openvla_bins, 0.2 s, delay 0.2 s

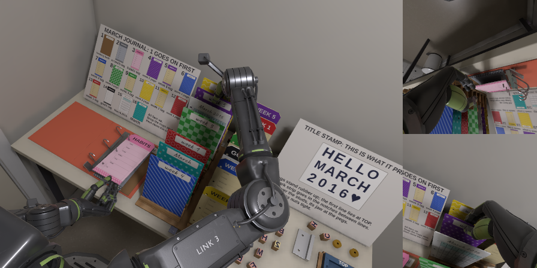R 47 -113 834, -39 45 80, 47 -65 59, 0, tips 15 39 125, 24 55 125, 7 53 126, -10 40 66, -21 39 59. L -281 153 812, 42 -65 63, -18 -75 -64, 17, tips 15 -29 124, 23 -60 127, 7 -63 124, -10 -42 58, -22 -41 53. Base. Camera 824, 19 -61 -77

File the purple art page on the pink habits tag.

131 121 122 128 129 127 0 131 149 117 125 120 124 127 119 122 128 128 127 128 128 126 134 118 116 154 130 130 83 128 127 129 128 129 128 128 128 128 128 128 128 128 128 128 128 128 128
